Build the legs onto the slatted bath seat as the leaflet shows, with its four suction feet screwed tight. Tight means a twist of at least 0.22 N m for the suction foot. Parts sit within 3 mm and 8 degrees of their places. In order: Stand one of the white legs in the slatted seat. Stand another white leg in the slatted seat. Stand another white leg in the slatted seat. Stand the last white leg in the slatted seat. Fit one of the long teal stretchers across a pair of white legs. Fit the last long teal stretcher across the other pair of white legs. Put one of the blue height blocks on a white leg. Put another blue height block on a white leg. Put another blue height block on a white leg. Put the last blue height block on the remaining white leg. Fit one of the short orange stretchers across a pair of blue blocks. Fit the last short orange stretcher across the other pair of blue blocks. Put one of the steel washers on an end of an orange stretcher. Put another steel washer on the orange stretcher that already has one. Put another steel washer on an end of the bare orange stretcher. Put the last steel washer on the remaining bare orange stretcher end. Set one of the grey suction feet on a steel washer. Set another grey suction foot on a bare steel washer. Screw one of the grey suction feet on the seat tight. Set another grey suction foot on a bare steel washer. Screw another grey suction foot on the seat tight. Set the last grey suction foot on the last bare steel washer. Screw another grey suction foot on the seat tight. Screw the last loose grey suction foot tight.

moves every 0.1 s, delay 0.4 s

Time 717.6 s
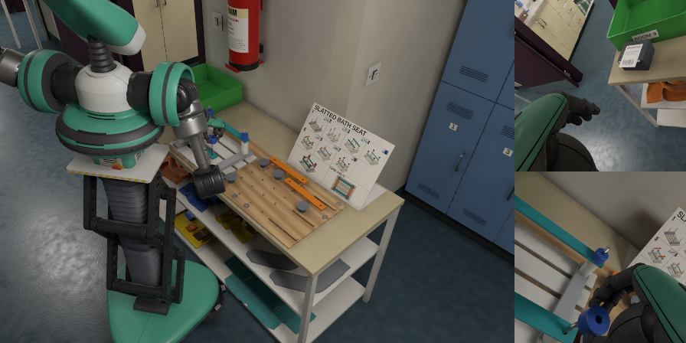C541 R457754598497600503575500566026t515525624i525565626m506566625r489543557l478542551e464728500 L310724625499600499483499402096t515512623i521394624m504394625r487393622l472396602e271626543

R502502500
R503504500500500499500
hold
hold
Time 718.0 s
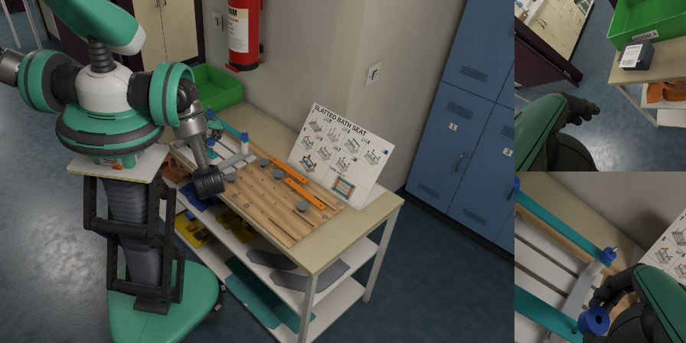C541 R456757599496600504575500566026t515525624i525565626m506566625r489543557l478542551e463729501 L311724625499600499483499402096t515512623i521394624m504394625r487393622l472396602e271626543

hold
R500503500499500500500
R500507500498500500500
R500512500
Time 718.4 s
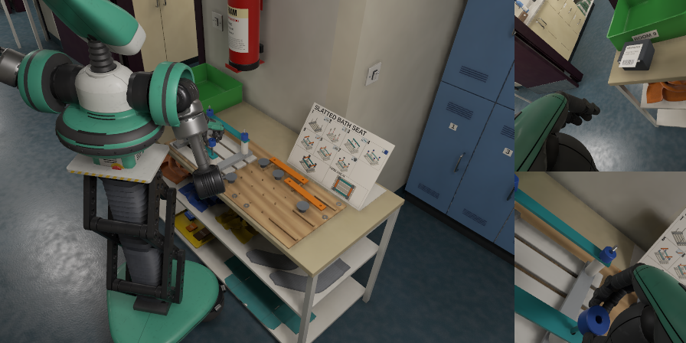C541 R457758599497600504575500566026t515525624i525565626m506566625r489543557l478542551e464728500 L310724625499600499483499402096t515512623i521394624m504394625r487393622l472396602e271626543

R500516500
R499521500
R500522500
R500519499
R500514499
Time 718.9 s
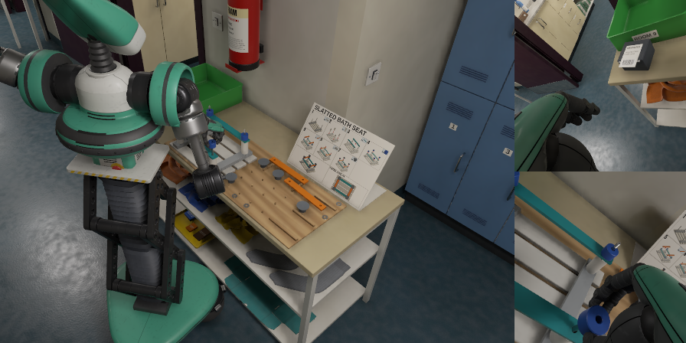C541 R457761599497600502575501566026t515525624i525565626m506566625r489543557l478542551e463728501 L310724625499600499483499402096t515512623i521394624m504394625r487393622l472396602e271626543

R500508500
hold
hold
hold
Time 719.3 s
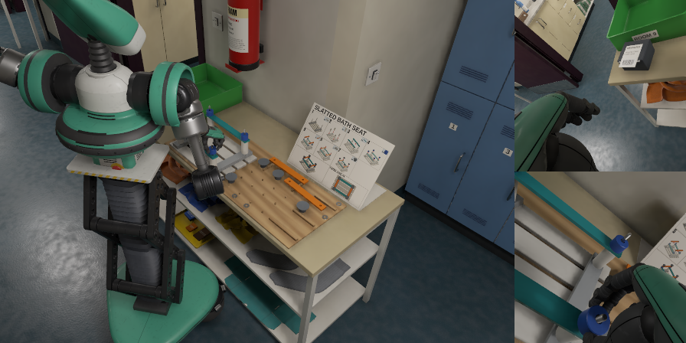C541 R457769599497600502575501566026t515525624i525565626m506566625r489543557l478542551e463728499 L310724625499600499483499402096t515512623i521394624m504394625r487393622l472396602e271626543

Rt501505499i499496499m500498500
Rt500499500i500499500m500499500
Ri500501500m500501500
Rt500499500i500502500m500502500
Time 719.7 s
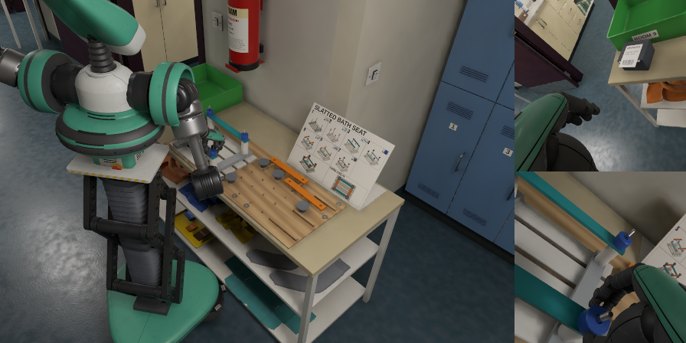C541 R456771599497600502575501566026t515525624i525565626m506566625r489543557l478542551e462728499 L310724625499600499483499402096t515512623i521394624m504394625r487393622l472396602e271626543

Rt500499500i500503500m500503500
Rt500497500i500503500m500503500
Rt500494500i500509500m500507500r500500502l501498502
Rt500496500i499507500r501497504l501498503
Rr500498506l501498505
Rr500500504
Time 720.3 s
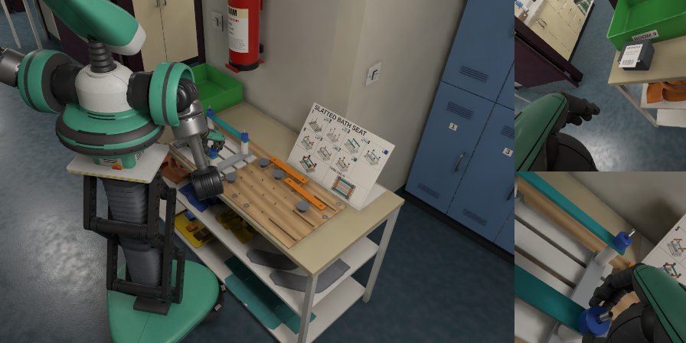C541 R457771599497600502575501566031t515522625i525568626m506569625r489543557l478542551e463728499 L310724625499600499483499402096t515512623i521394624m504394625r487393622l472396602e271626543

Rr500500504
Rr500499503l500500502
Rr500499503
Rl500500502
